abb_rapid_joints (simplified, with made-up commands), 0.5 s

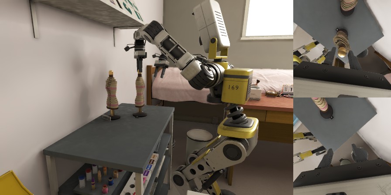R joints 101 40 -81 78 -72 92 -38, 521 -167 239, 6 33 -94, 98 -17 0, 60. L joints 136 15 -126 70 -42 90 93, 490 108 302, 0 0 -100, 79 -61 0, 40. Torso joints 285. Base. Camera -233 1014 391, 58 -78 -23, -81 -59 0
T_ROB_R: MoveAbsJ [101.3,39.9,-81.5,78.5,-71.8,91.6,-37.9], v10, fine, tool0;
T_ROB_R: g_MoveTo 59.7;
T_ROB_L: MoveAbsJ [135.5,15.2,-125.7,70.1,-42.5,89.7,92.5], v10, fine, tool0;
T_ROB_L: g_MoveTo 39.9;
Set_torso [285.0];
Set_base [0.0,0.0,0.0];

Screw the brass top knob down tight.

T_ROB_R: MoveAbsJ [101.3,40.0,-81.5,78.5,-71.7,91.7,-37.9], v10, fine, tool0;
T_ROB_L: MoveAbsJ [137.7,14.1,-129.4,70.6,-39.4,88.0,150.4], v30, fine, tool0;
